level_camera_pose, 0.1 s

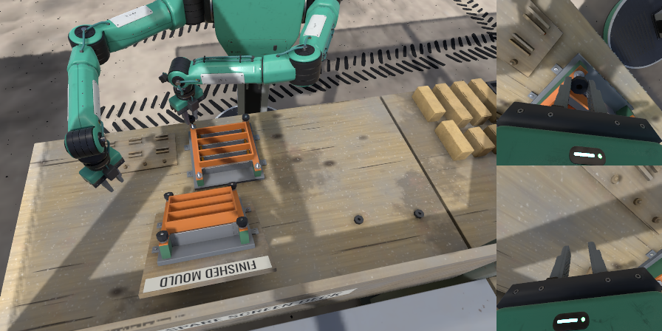R -404 836 464, 0 100 0, 56 0 83, 31. L -196 844 740, 0 100 0, 71 0 71, 27. Base. Camera 953, 1 84 54, 100 -1 0
R399709366500600500556500583031 L451711435500600500571500571027 B500500500

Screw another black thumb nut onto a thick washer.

L451713435501600500566500575000
